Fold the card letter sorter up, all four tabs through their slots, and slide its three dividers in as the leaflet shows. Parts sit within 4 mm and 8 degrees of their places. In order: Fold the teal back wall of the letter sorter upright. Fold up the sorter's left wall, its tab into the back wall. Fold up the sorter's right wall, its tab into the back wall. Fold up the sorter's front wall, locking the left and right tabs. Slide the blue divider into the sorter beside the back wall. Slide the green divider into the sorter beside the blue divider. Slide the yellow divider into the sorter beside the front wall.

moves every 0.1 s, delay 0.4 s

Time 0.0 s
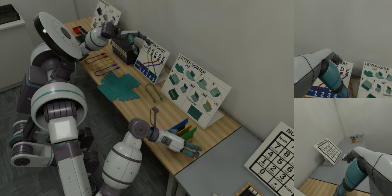C544 R549707398562565544563493422119t521486652i530630654m506630655e442742320 L494688570565563456439508421119t521513652i530370654m506370654e367732619

hold
R500499500 L500499500
R500495500e502506508 L500495500e502498499
R500490500e503509514 L500490500e502495497
R500486500e503504515 L500486500e502490497
R500483501e503499514 L499482500e501487497
R500478501e504495514 L499478500e502483497
R500475500e505492514 L500475500e503481498
R500472500e507490514 L500473499e505479498
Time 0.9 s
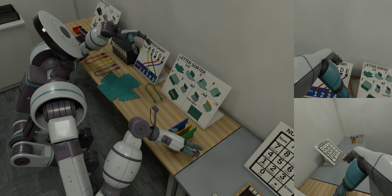C544 R549704398562564545563493422119t521486652i530630654m506630655e443744324 L494686570565562456439508421119t521513652i530370654m506370654e368731618

R500473500500500499500e507489512 L500472500e505479499
R500476500e505489510 L500476500500500499500e503480499
R500480500500500500500e503489509 L500480500e501483498
R500481500e501488508 L500481500e500484497
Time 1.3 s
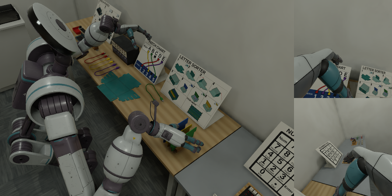C544 R549695398562564544563493422119t521486652i530630654m506630655e445741330 L494676570565562456439508421119t521513652i530370654m506370654e369724617

R500480500e501487509 L500480500e501481498
R500479500e503487509 L500479500e502480498
R500479501e503487509 L500479500e502481498
R500478501e503486509 L500478500e502481498
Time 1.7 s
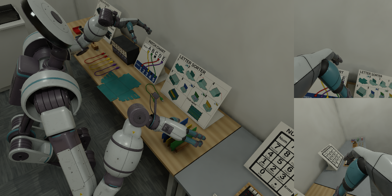C544 R549685398563564545563493422119t521486652i530630654m506630655e447736334 L494667570565562456439508421119t521513652i530370654m506370654e371715616

R500478500e501486509 L500478500e501480498
R500477500e501485509 L500478500501500500500e500479498
R500477500e501485510 L499477500e500479498
R500478500500500499500e499485509 L499478500e499480497
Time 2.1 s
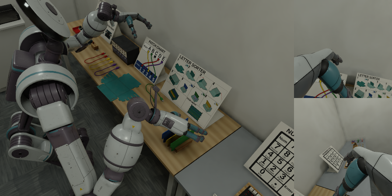C544 R549675398563564545563493422119t521486652i530630654m506630655e448731338 L494656570565562456439508421119t521513652i530370654m506370654e371707615

R500479500e499485509 L500478500e499480497
R500479500e499485510 L500479500e498480497
R500479500e499484511 L500479500e497480496
R500478500e499484512 L500477500500500499500e498479495
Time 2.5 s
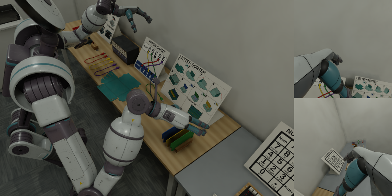C544 R549665398563564545563493422119t521486652i530630654m506630655e450724343 L494646570565562457439509421119t521513652i530370654m506370654e372698614

R499478500e499484512 L499477500e497479495
R499479500e497484512 L499479500e497480495
R500479500e497484513 L499479500e497479494
R500478500e497484515 L500478500e497478494
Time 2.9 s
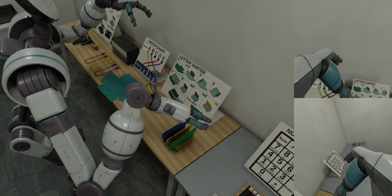C544 R549656398563563545563492422119t521486652i530630654m506630655e449717347 L494637570565562457439509421119t521513652i530370654m506370654e371689613

R500480500e495484515 L500481499e496479493
R500482501e494486517 L500483500e496481491
R500485501e492487518 L500486500e495483490
R500489501e489489518 L501490500500499501500e493484489
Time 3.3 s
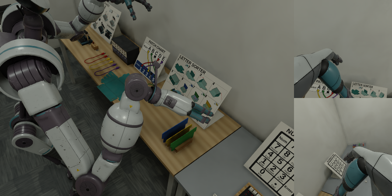C544 R549646398563563545563492422119t521486652i530630654m506630655e448710352 L494627570566561457439509421119t521513652i530370654m506370654e370680611

R500495501500500501500e491494518 L501495501e496490491
R501500500e497500517 L501500500500500501500e499498494
R501505500499500501500e500504512 L502506501e502503497
hold
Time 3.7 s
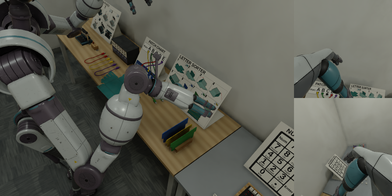C544 R549639398563563545563493422119t521486652i530630654m506630655e446704360 L494620570566562456439509421119t521513652i530370654m506370654e368672607

L500496500500500500500
hold
hold
R500498500 B498499502
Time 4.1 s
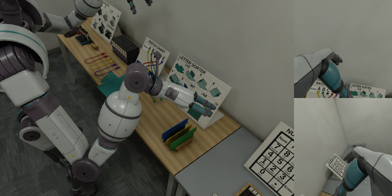C544 R549638398562565545563493423119t521486652i530630654m506630655e443703367 L494620570565563456439508421119t521514652i530370654m506370654e366670604

B493494510
B485486521
B477478533
R497498495501500500500 B471471541
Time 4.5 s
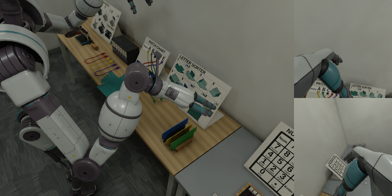C544 R549638398562565544563493423119t521486652i530630654m506630655e443703367 L494619570564563456439507421119t521514652i530370654m506370654e367670604

R497498495 B467467547
B466466549
B466467549
B469470545
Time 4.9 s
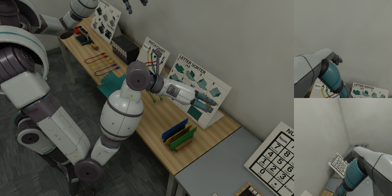C544 R550638403559565548567493426119t521486652i530630654m506630655e445703364 L485620572567563460444507418119t521514652i530370654m506370654e355670597

B474475538
B481481528
B488489517
hold
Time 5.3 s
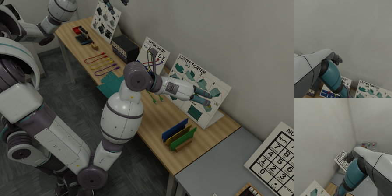C544 R547638410552565556577493437119t521486652i530630654m506630655e450703358 L458619568572563470456508410119t521514652i530370654m506370654e326670575

hold
hold
hold
hold
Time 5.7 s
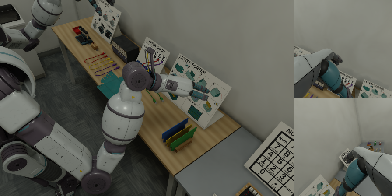C544 R545637415546564561583493444119t521486652i530630654m506630655e453703355 L442618563575563477465508407119t521514652i530370654m506370654e311670559

hold
hold
hold
hold
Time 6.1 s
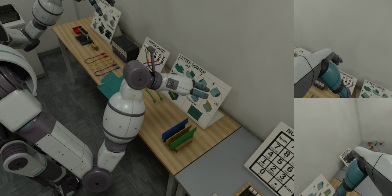C544 R545638417546565561583493444119t521486652i530630654m506630655e453703355 L443619566574563477465507407119t521514652i530370654m506370654e311670560

hold
hold
R500500499i498500500m500488500
Ri495500500m500458491 L500500500
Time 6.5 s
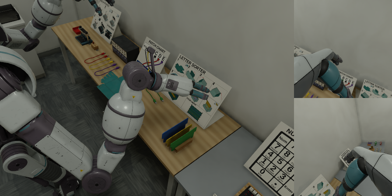C544 R545638416546565561583493444119t521486652i530630654m506630655e453703355 L442619564574563477465508407119t521514652i530370654m506370654e311670560

Ri493500499m501434464
Ri494500499m503444446
Rm501472457
Rm501492481
